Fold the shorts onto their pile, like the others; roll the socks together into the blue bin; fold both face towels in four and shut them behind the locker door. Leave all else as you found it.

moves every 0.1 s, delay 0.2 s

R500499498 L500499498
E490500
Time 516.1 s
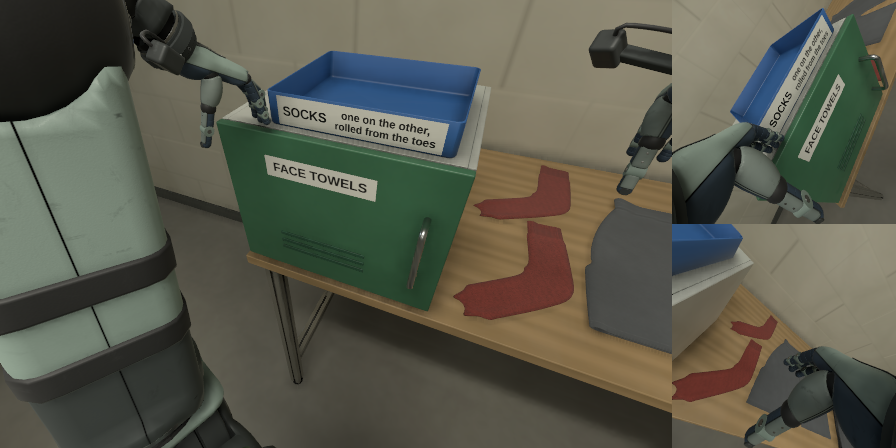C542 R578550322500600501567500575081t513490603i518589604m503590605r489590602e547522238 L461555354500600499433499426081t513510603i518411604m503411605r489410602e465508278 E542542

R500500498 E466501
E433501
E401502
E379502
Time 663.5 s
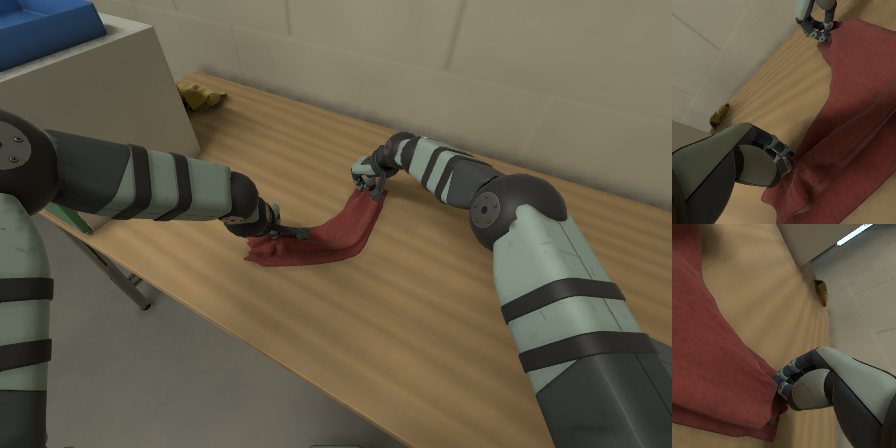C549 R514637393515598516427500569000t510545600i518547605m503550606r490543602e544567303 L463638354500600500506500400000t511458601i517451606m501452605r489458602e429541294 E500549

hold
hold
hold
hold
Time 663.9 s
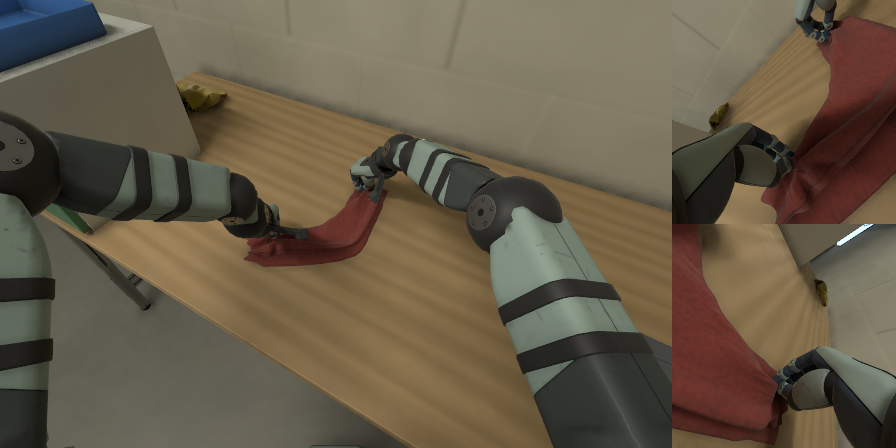C549 R514637393515597517427500569000t510545600i518547605m503550606r490543602e544567303 L463638354500600500506500400000t511458601i517451606m501452605r489458602e428541294 E500549

L501499500
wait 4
R501500498 L500500498
R502500497 L500500496
R503501496 L500500493
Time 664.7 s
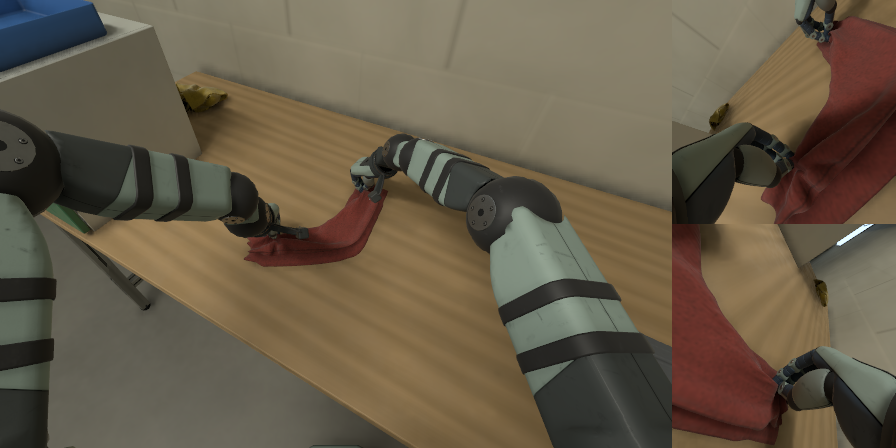C549 R514637393515597517427500569000t510545600i518547605m503550606r490543602e544567303 L463638355500600500506500400000t511458601i517451606m501452605r489458602e429541294 E500549

R503500496 L501500492
R503500497 L501501493
L501501494i499523489
R502500498t506514491i498485493m500489495r500501500 Lt505483490i499518492m503508496r500498500
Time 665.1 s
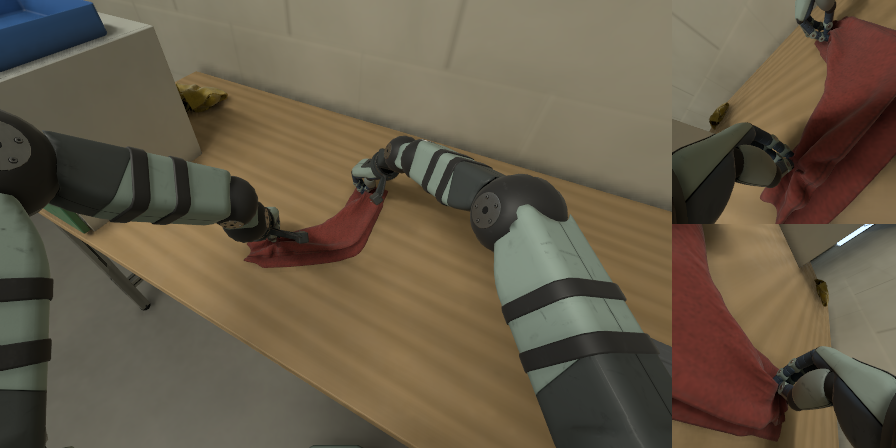C549 R515638392515597517427500569000t510545600i518547605m503550606r490543602e545566303 L463639352500600500506500400000t511458601i517451606m501452605r489458602e428541294 E500549

Rt504498501i499494498m500494498r500504500 Lt503499499i500508497m502503498r500495500
Rt503486504i500501500m500498499r500506500 Lt501511504i499501500m502499500r500493500
Rt505484505i502502500 Lt501513504i498500500
Rt506482506m501498499 L500499498t501514504i498500500
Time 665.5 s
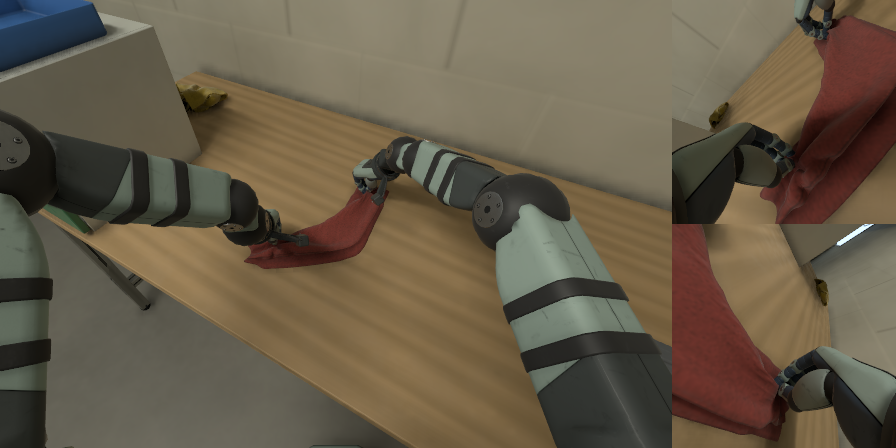C549 R516638392515597517427500569000t508544599i517547605m502551606r490545602e546566303 L463639351500600500506500400000t512459601i520451606m503452605r489455602e428541293 E500549

Rt505487504i500503501m501500500r500503500 Lt501508502
Rt501494501i500503500m500503500r500503500 Lt500505500i500497500m500497500r500497500
Rt499499499m500503500r500503500 Lt500501500
Rt498502499i500501500 Lt500500499
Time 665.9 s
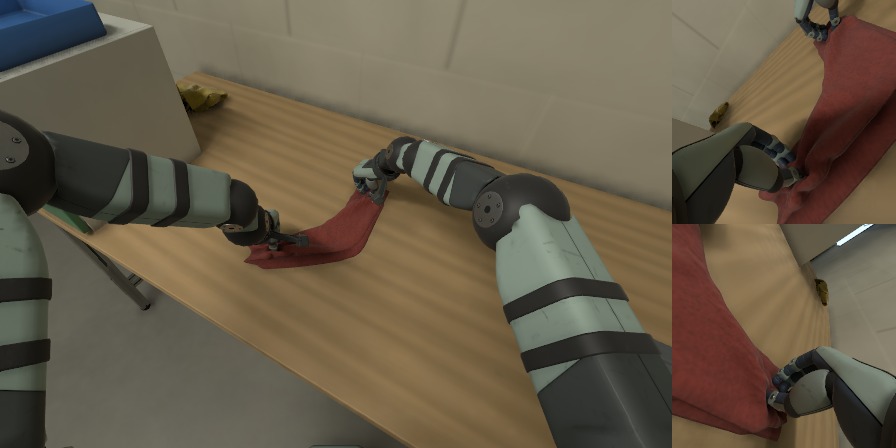C549 R516638392515597517427500569012t514525605i518550605m503550605r490550602e546566303 L463639351500600500506500400010t513473605i517451606m504451605r489450602e428541293 E500549

hold
hold
Rt500498500i500502500m500502500r500502500 Lt500501500i500499500m500499500r500499500
Ri500503500m500503500r500503500 Lt500503500i500497500m500497500r500497500
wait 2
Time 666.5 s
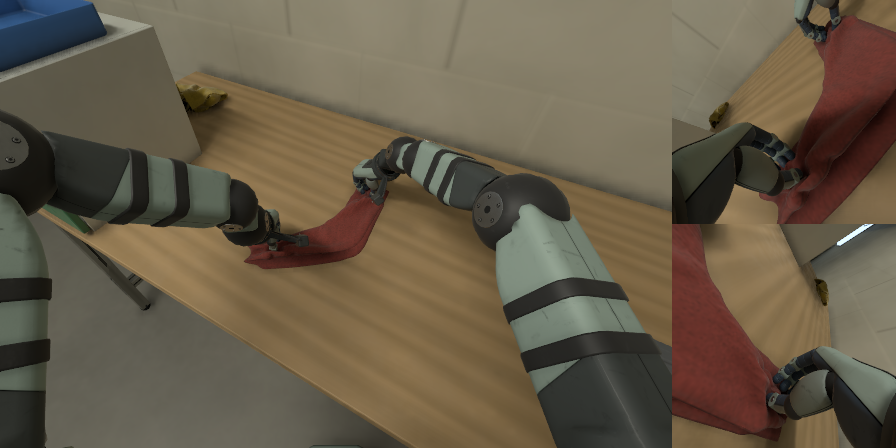C549 R516638392515597517427500569014t512526604i518552605m503553605r490553602e546566303 L463639351500600500506500400013t513473604i518448606m503448605r489448602e428541293 E500549

Rt500498500i500501500m500501500r500501500
Rt500497500i500503500m500503500r500503500 L501499498t500503500i500497500m500497500r500497500
hold
Rm500502500r500502500 Lm500498500
Rt500498500
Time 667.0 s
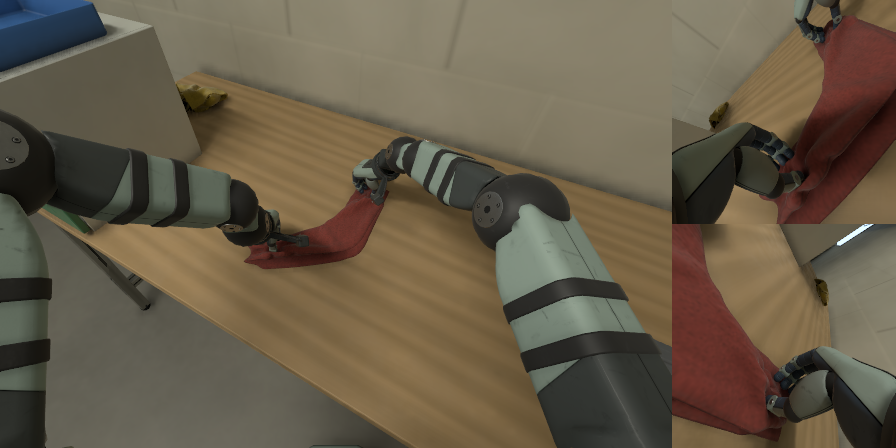C549 R516638392515597517427500569020t512523604i518556605m503556605r490556602e546566303 L463639351500600500506500400020t513477604i518444606m503444605r489444602e428541293 E500549

Rt500497500i500503500m500503500r500503500 Lt500503500i500497500m500497500r500497500
hold
Rr500502500
hold
R501496497t501497500i500502500m500502500r500502500 L499497499t500503500i500498500m500498500r500498500
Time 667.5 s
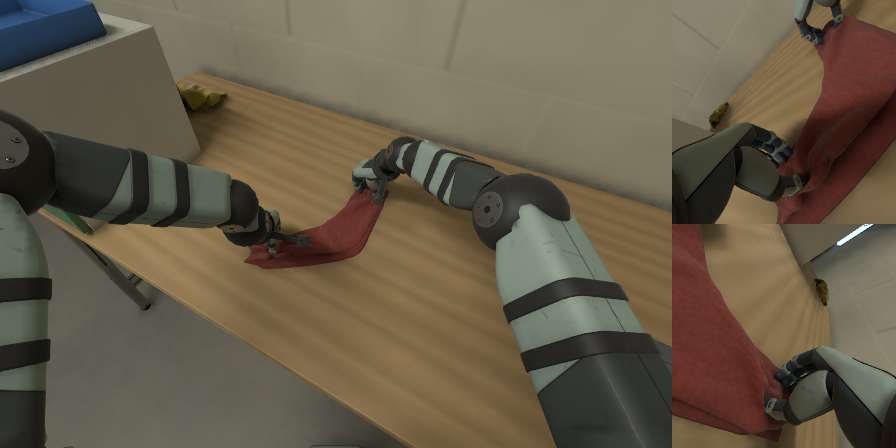C549 R516638392515597517427500569027t512520604i518559605m503559605r490560602e546566303 L463639351500600500506500400027t512480604i518441606m503441605r489440603e428541293 E500549

R500492497t501498500i500501500m500501500r500501500 L499493499t500502500i500499500m500499500r500499500
R499485497t500497500i500502500m500503500r500503500 L499485500t500503500i500497500m500498500r500497500e495496496
R499478496m500501500r500501500 L498478501t500501500i500499500m500499500r500499500
R499475495t500497500i500502500m500502500r500502500 L496476501500501500500t500503500i500498500m500498500r500497500
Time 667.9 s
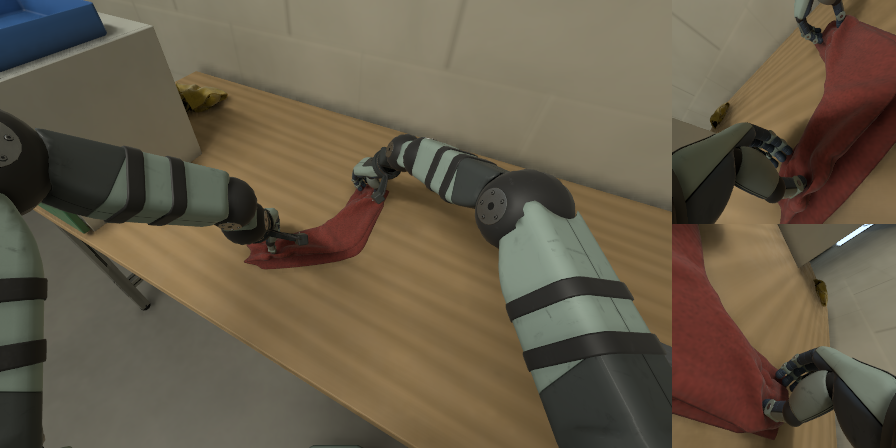C549 R515636392515597516427500569030t513518604i518561605m503561605r490561602e546564303 L463637351500600500506500400030t512482604i518439606m503439605r489439603e428540293 E500549

R499476494499502501500 L496476501500502500500m500498500
R502478493498504502500 L495478501500504500500
R506480491498506503500r500501500 L494481501500507500500
R512481487497507504500 L492482500500508500500
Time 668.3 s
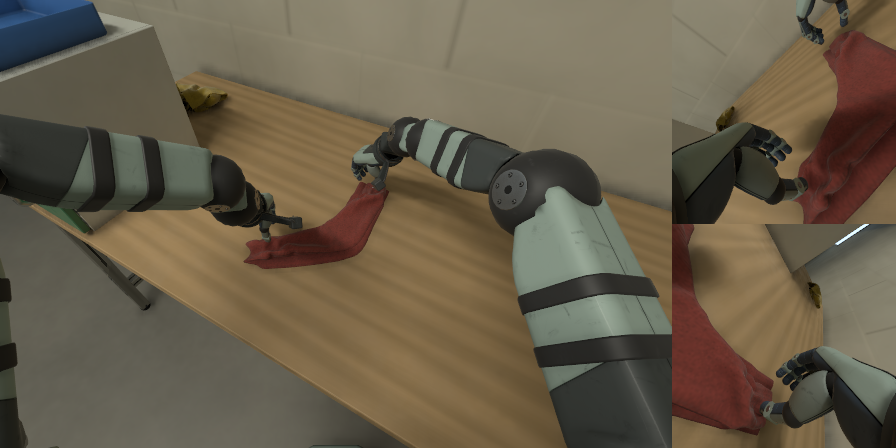C549 R515626390515598515429500570035t513515604i518563606m503563605r489563602e546557301 L461627352500600500504500400035t512485604i518437606m503437605r489436603e425535289 E500549

R517481484497508504500 L490482500500508500500
R522481480497508504500 L488482499500508500500
R526482477497507504500 L487482499500508500500
R530482475497507504500 L485483499500508500500
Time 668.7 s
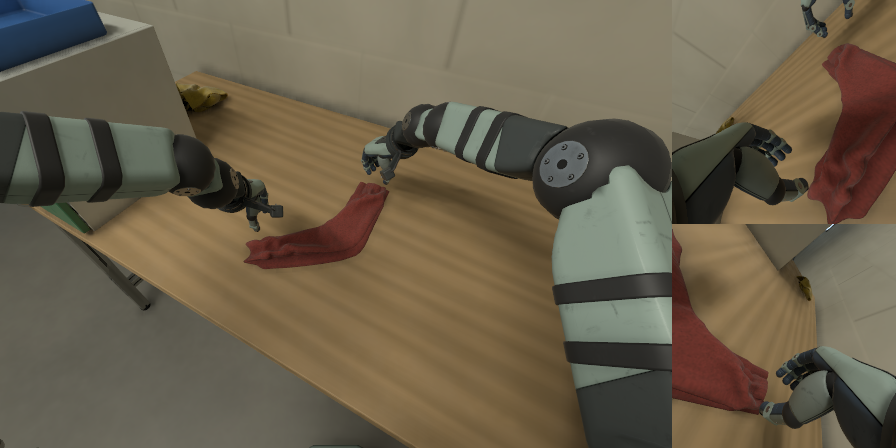C549 R521618384511599510437499578036t513515604i518563606m503563605r489564602e552547298 L457619352500600500492500400036t512485604i518437606m503436605r489436603e419532284 E500549

R534483472497508503500e532478480 L484484499500508500500
R538483469497508503500 L481484499500508500500
R541483467497507504500 L481484499500508500500
R541485468497507504500 L481486498500507500500
